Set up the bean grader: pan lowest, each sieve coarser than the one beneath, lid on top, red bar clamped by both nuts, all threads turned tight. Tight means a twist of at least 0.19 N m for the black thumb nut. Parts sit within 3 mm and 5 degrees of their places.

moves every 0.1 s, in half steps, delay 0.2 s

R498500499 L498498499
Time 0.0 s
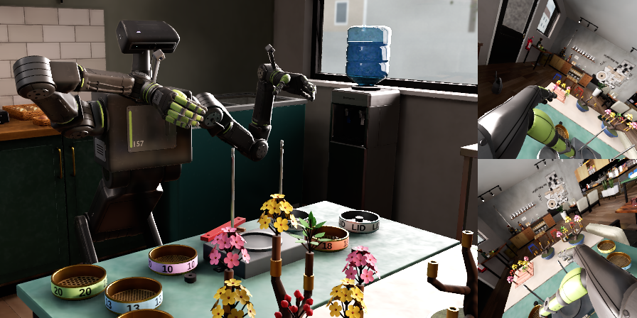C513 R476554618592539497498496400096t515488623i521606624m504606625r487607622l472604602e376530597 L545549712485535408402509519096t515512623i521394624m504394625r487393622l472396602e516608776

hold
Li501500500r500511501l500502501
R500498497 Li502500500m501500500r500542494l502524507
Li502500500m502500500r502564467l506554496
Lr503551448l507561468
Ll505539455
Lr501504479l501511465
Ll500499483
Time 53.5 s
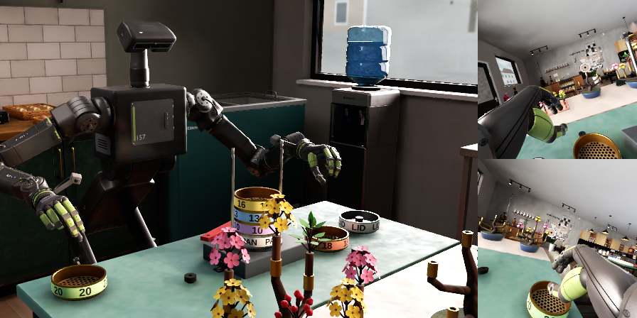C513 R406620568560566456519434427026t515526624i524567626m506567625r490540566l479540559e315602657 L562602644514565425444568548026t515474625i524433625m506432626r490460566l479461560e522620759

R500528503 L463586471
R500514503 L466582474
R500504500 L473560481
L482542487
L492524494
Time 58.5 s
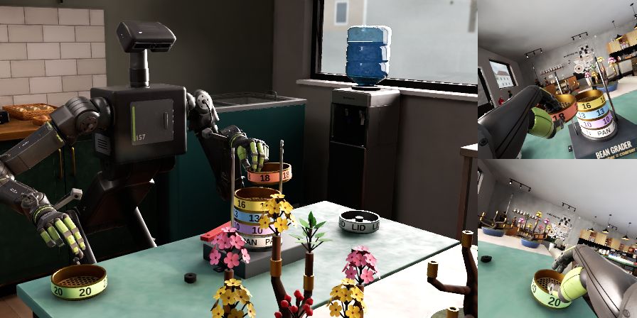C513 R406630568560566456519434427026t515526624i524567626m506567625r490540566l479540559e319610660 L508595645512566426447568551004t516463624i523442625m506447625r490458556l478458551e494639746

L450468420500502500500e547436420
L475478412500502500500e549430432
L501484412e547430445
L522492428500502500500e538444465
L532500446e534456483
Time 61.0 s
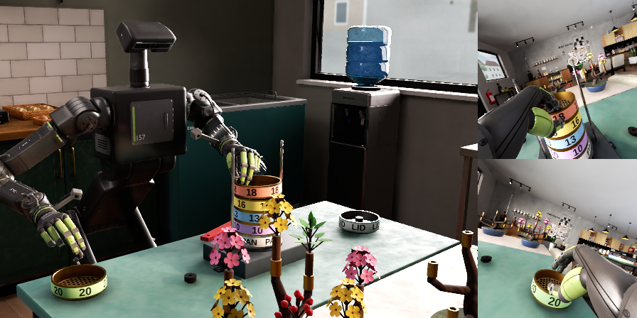C513 R406630568560566456519434427026t515526624i524567626m506567625r490540566l479540559e319609660 L499597613502573432443557559003t515462624i523442625m506447625r490457556l478458551e512616721

hold
hold
R500516503501500501500 L500500503t500488496i500505498m499507497
R501534504 Lt500491497i500504499m499505498
R501542504 L500500503t500497499i500501499m500502499
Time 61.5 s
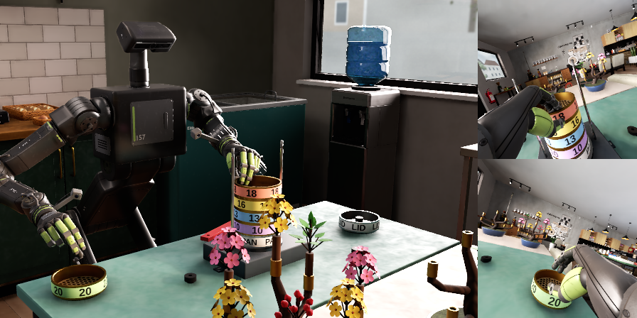C513 R406630568560566456519434427026t515526624i524567626m506567625r490540566l479540559e319610660 L499597613502573432443557559003t515462624i523442625m506447625r490457556l478458551e512616721

R500542503t500505500i500495500m500496500 L500498503t500501500i499499500m501499500
R499534501499500501500 Lt500504500i499497500m501497500
R499528501i500494500m500496500 Lt500505500i500495500m500495500
R500514503t500504500i500494500m500496500 Lt499511500i500490500m500486499r500502504l501502503
Rt500504500i500494500m500496500 L500494503i500494500m500489500r500501503l500501503
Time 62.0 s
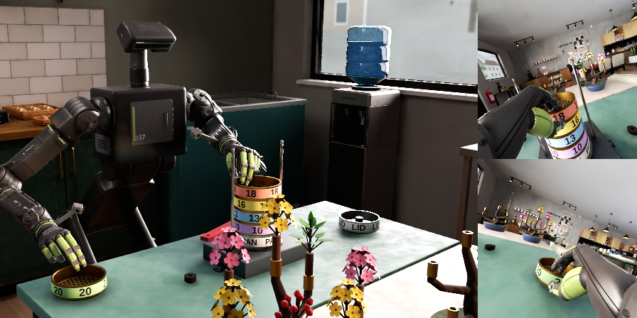C513 R406641568560567456520435427019t515530624i524563626m506564625r490540566l479540559e323616663 L499597613502573432443556559008t516465624i523439625m507444625r490457556l478458551e512616721

Rt500504500i500494500m500496500 L500480503t500506500r500502507l501502505e506486492
Rt500499500i500499499m500496500 L500462503r500501504l500501503e510476485
Rm500496500 L499448504
Rm500496500 L491444511r500500502l500500502
Rm500495500 L480452528r500500502e518468490
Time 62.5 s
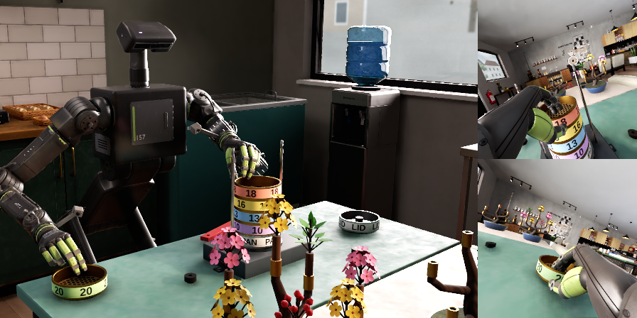C513 R406643568560567456520435427011t515532625i524558626m506558625r490540566l479540559e324618664 L499592613502573432443557559027t515474624i523432625m507433625r490460562l478460556e513613720

Rm500495500 L469468542499498501500r500500502e523472500
Rm500495500 L469482542r500500502l500500502
Rt500506499i499498500m500500499r500500499 L471490534r500500502
Rt500509498i499497499m500500498r500500497l500500498 L483496520
Rt500507498
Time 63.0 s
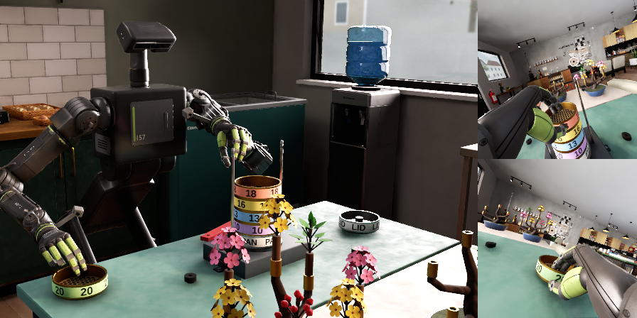C513 R406643569560567456520435427009t515531624i524559625m506552625r490540566l479540559e324618664 L493584620502573432442557559027t515474624i523432625m507433625r490460564l478460558e517608718

Rt500506498m500498499r500500497l501500497 Ll501501501
Rt500506498i500496499m500497499r500500497
Rt500507498l501501498
Rt501508498i499495499m500497499r500500497l500500498
Rt501509498l500500498
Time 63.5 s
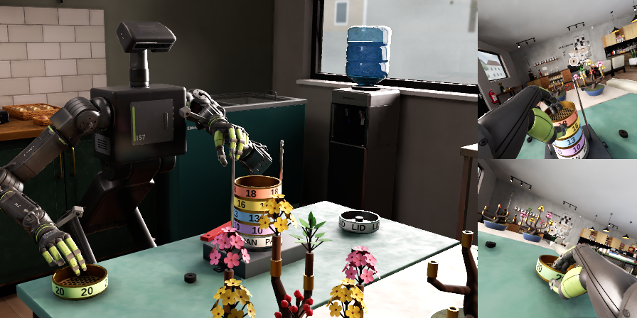C513 R406643568560567456520435427006t515534624i524558625m506552624r490540562l479540556e324618664 L491583623502573432442556559027t515474624i523432625m507433625r490460566l479461560e517608718

Ri499495498m500496498r500501497l500500498
Rt500510497i499494498r500501497l500501498
Rm499495498l500501498
Rt500511497r500501498
Rl500501499
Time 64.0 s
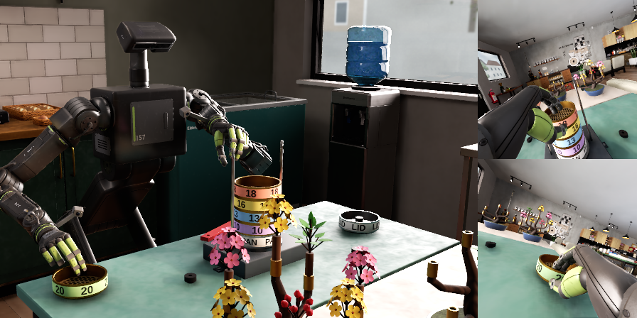C513 R406643568560567456520435427005t515534624i523557625m507552624r490541558l478541553e324618664 L491583622502573432442557559027t515474624i523432625m507433625r490460566l479461560e517608718

R506484506t501511497i499494498r500501499l500501499 L511502509
R517466514r499501499 L528512517
R532448527t501512496 L549524530500498500500
R548436540t501513496i499493498 L569532542499496499500
R560432550m500495498r500501500e495478477 L580538547497494497500e532516587
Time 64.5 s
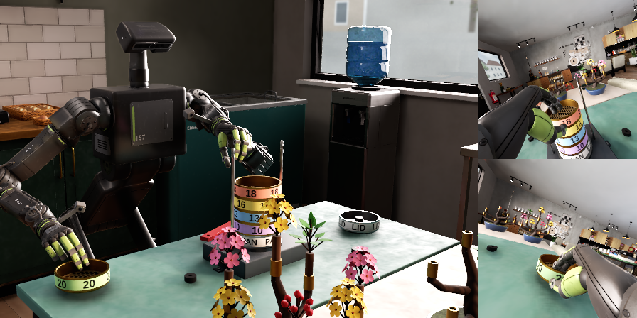C513 R409638570560567456519435427005t515535624i523557625m506551625r490542556l478542551e323616663 L495585624503573432442557559027t515474624i523432625m507433625r490460566l479461560e518609721

R567432554500498500500e500480469 L583542550497494497500
R569432556500494500500t501513496 L583540550497494497500
R569436556499492499500 L584542549497492497500
R569438556499490499500 L584540549496490496500
R572440556500488500500 L584542549496490496500
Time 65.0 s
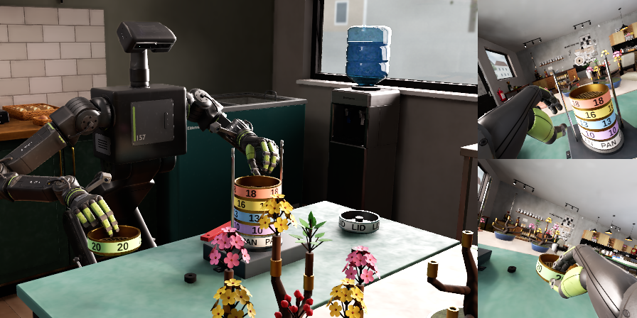C513 R423623582560567457521435427004t515535624i523557625m506551625r490543556l478542551e322611656 L514595635507572431440559555027t515474624i523432625m507433625r490460566l479461560e525614743

R573440557500486500500 L584542549497490494500e505496579
R573442557500482500500 L583542550497490494500e502492574
R575442556500482500500 L583540550496490496500e498494569
R575442556499482499500 L584542549496490496500
R573442557499482499500 L583540547496492496500
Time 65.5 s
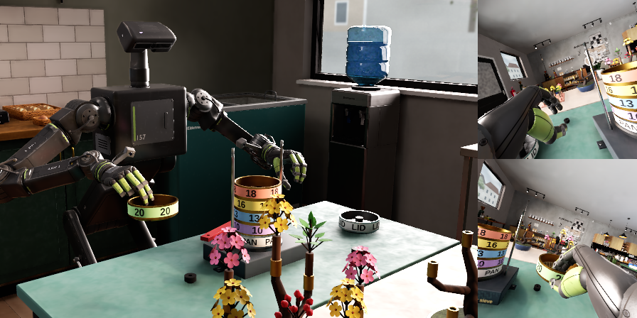C513 R443607597565567464529435430004t515535624i523557625m506551625r490543556l478542551e331610644 L537607647517569430438563547027t515474624i523432625m507433625r490460566l479461560e527614765

R573442557500484500500 L582540549496492496500
R573442557500488500500 L583540550496492496500
R575444556499490499500e615512463 L584540549497494497500
R579446551500490497500e623504471 L577538544499496499500
R583446547501492499500e630498476 L570534540499496499500
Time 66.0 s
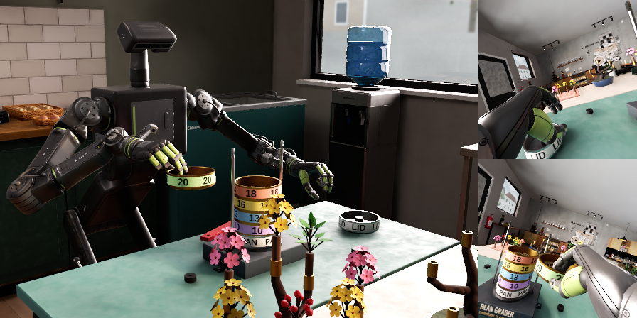C513 R465591614569567474539435435004t515535624i523556625m506551625r490543556l478542551e354614631 L563620661525566429437567539027t515474624i523432625m507433625r490460566l479461560e524614779

R586452539e629490485 L555524533
R588462523499498499500 L535514521
R581474508 L518508513
R564488493 L508504506
R550498482 L503498503
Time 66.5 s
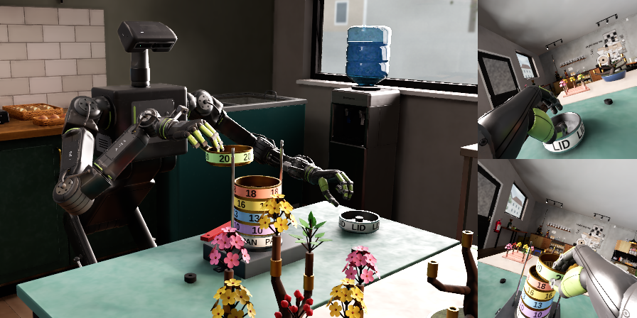C513 R489580624571567478542435437004t515535624i523556625m506551625r490543556l478542551e387613626 L579628669527565429436567537027t515474624i523432625m507433625r490460566l479461560e523613784

R541506473
R533508473
R524510476
R516508482
R510504487500500500500
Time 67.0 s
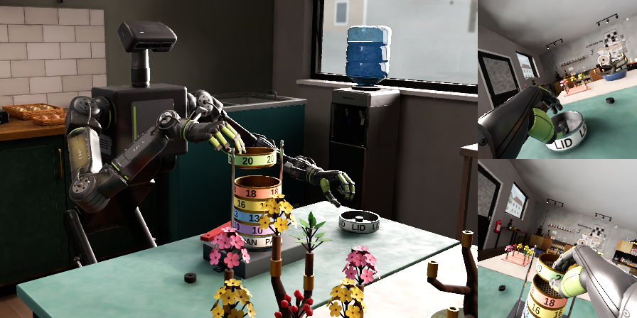C513 R502581619571567478542435437004t515535624i523556625m506551625r490543556l478542551e398612627 L580628669527565429436567537027t515474624i523432625m507433625r490460566l479461560e523613784

R504502493
R500500494
hold
hold
R497498500
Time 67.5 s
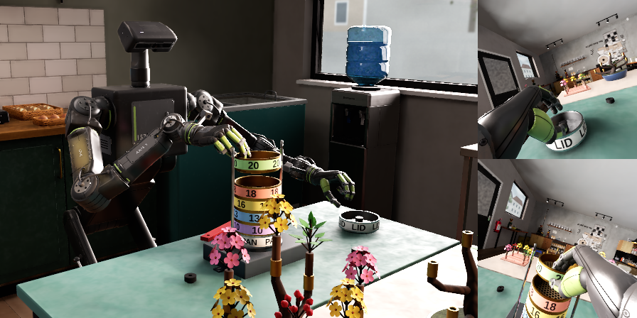C513 R504582616571567478542435437004t515535624i523556625m506551625r490543556l478542551e399612628 L580628669527565429436567537027t515474624i523432625m507433625r490460566l479461560e523613784

hold
hold
hold
hold
hold
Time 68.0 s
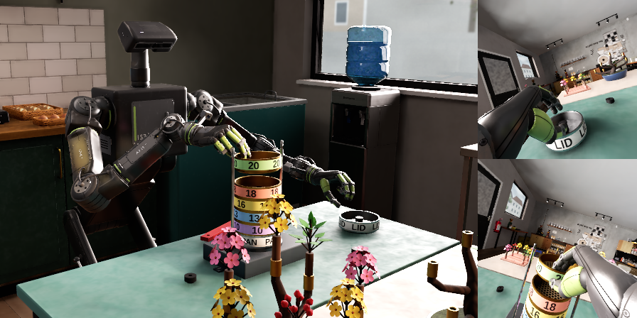C513 R504582616571567478542435437004t515535624i523556625m506551625r490543556l478542551e399612628 L580628669527565429436567537027t515474624i523432625m507433625r490460566l479461560e523613784

R494498500 L494496500
hold
L496498499
hold
hold
R499512499503500500500
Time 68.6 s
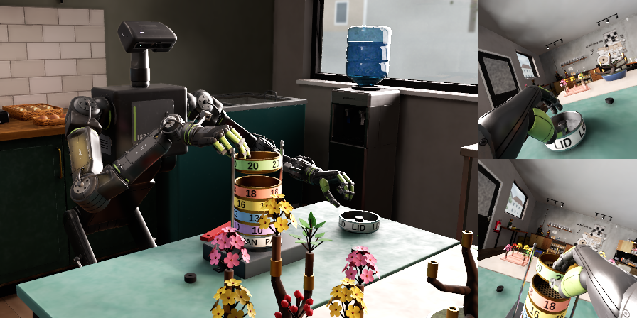C513 R504583616571567478542435437004t515535624i523556625m506551625r490543556l478542551e398612628 L579628669527565429436567537027t515474624i523432625m507433625r490460566l479461560e523613784

R501526496504500501500e493506501
R501530496504500501500
R500524497504500501500
R497516500504500501500
R497510503504500504500
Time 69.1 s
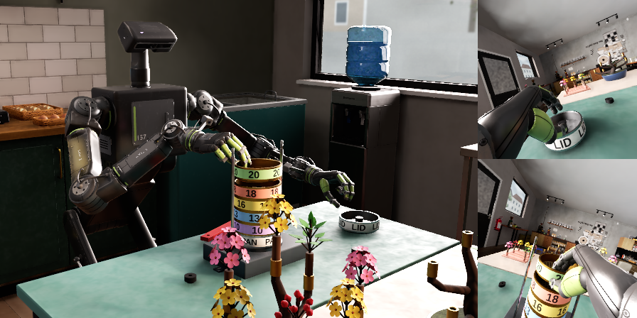C513 R505588615570569480543437435004t515535624i523556625m506551625r490543556l478542551e397613628 L579628669527565429436567537027t515474624i523432625m507433625r490460566l479461560e523613784

R497504503506500506500t500513496
R499502501507500504500
R497500500506500503500
R497500500501500501500
hold
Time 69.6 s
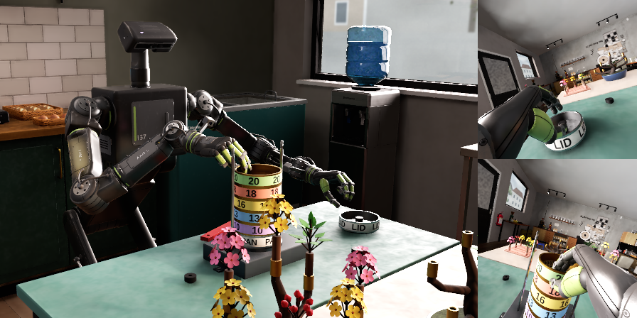C513 R505591615567572484545443432003t515535624i523556625m506551625r490543556l478542551e398613628 L579628669527565429436568537027t515474624i523432625m507433625r490460566l479461560e523613784

hold
R497498500
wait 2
Rt500506498i500497499m500497499 L492514497
Rt500501500i500499500m500499500 L487534496
Rt500498500i500502500m500502500 L490546496
Rt500496500i500504500m500504500 L496546499t500496500i501504500m500505500
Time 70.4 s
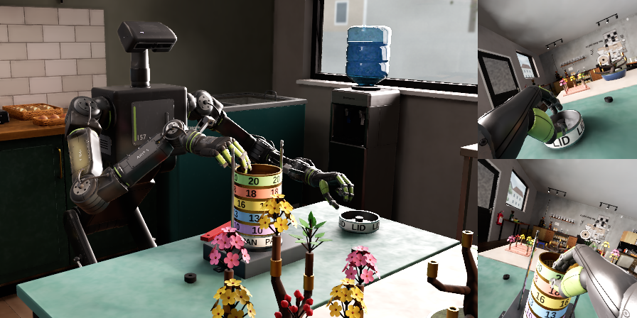C513 R505591615567573484546443432004t515535624i523556625m506551625r490543556l478542551e398613628 L578631669527565429436567537027t515474624i523432625m507433625r490460566l479461560e522614783

R497498500t500490500i500511500m500516500r500499502l500499501 L497536500
R497494500t500489500i500511500m500515500r500500504l501498505 L496528501t500496500i500504500m500505500
R497478500t500495500i500506500m500510500r500499505l500499503 L497514500t500496500i500504500m500505500
R496460501r500499503l501499506 Li500499500m500505500
R494448506t500502500r500497504 Lt499497500m500505500
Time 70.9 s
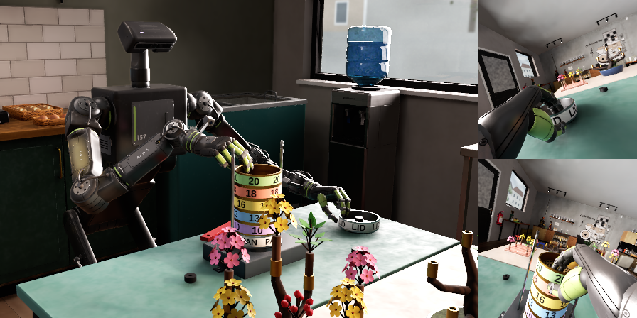C513 R505591615567573484546443432027t515525624i523567625m506566625r490542559l478540554e398613628 L578641668527565429436568537018t516470624i524436625m507438625r490460566l479461560e516623780

R489446511l501499504 Lt499497500i500498500m500505500
R476456527r500499503 Lt500496500m500505500
R464468541r500500502e499490493 Lt500496500m500505500
R464482541l500500501e494496494 Lt500496500m500505500
R470490532r500500502 Lt500497499i499502500m499502499l500500499
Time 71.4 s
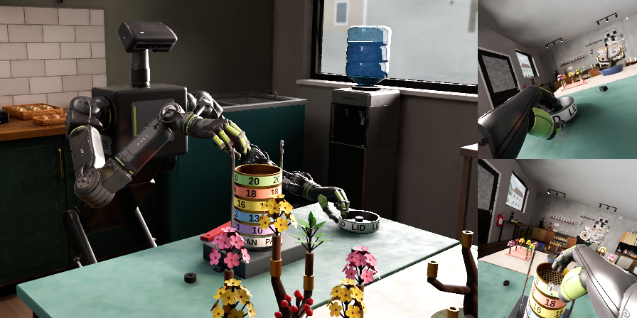C513 R502579618567573484546443432026t515526624i523567625m506567625r490540564l479539559e402608626 L578641668527565429436568537011t515466624i524435625m507445625r490460566l479461560e516623780

R481496518 Lt501492497i499504499m499504497r500500497l500500498
Lt501488495i499506498m499505496l501500497
Lr500500497
Lt501489497i500505499m500506497r500500497l501499497
R497502503t500494500i500506500m500506500 L494492500r500500497
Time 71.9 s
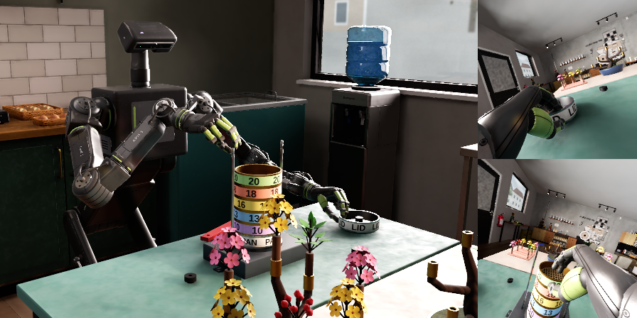C513 R497577625567573484546443432026t515526624i523567625m506567625r490540566l478539560e401608625 L578641668527565429436568537006t515463623i523437625m506447625r490460563l479461558e516623780

R496520510501498504500t500490500i500510500m500510500 L484476498r500500497l500500498
R494542517503496509500 L469456494t500489496r500500497l500500498
R493564524503492517500 L448436487e520472520
R493580532504486524500 L431424481r500499497l500499498
R493584532504484530500 L421422477
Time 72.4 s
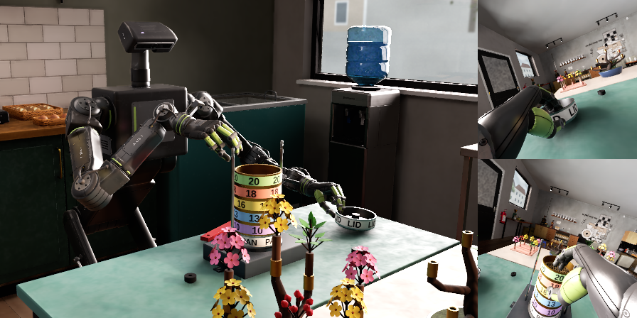C513 R496584627564576486550446432044t515517624i523576625m506577625r490540566l478539560e400610626 L574636667527565429436567537006t516463624i524437625m507447625r491460559l479461554e517621781

R494580531505484531500e492502500 L417426475500502497500
R496576530507482533500 L414428472500504497500r499499499l500499499
R496576530507482533500 L413430471500504500500
R494578531505482531500 L415432471500506500500e513498465
R496582532505484531500 L415430471499508499500t499489496r500499499l500499499e514496458
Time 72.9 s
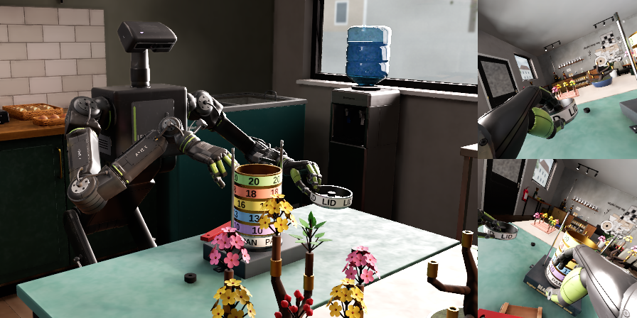C513 R494607636541591498572466440046t515517624i523577625m506577625r490540566l478539560e396612627 L552616661526565429437567538007t516463624i524437625m507447625r490459557l479459552e521617782

R496582532504488524500 L415428474500510497500e515496452
R494576531503492517500 L417426475501510499500e515496444
R493556521 L418424477500510500500e515494435
R494534514500498503500 L418424477499510499500e515490427
R496518507 L417426473500512497500e509490415
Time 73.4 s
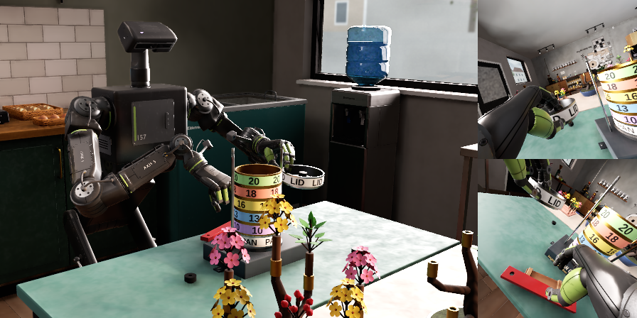C513 R493627644520598505584486447046t515517624i523577625m506577625r490540566l478539560e397616630 L532600655522566428440567543007t516464624i524437625m507447625r490458556l478458551e524616770

R497508506 L415428468501512499500e502488400
L415434460500510500500e492484390
L416440451499508499500e485480385
L421448440499508499500e475476387
L427456429500508497500t498490497r500499500e470474392
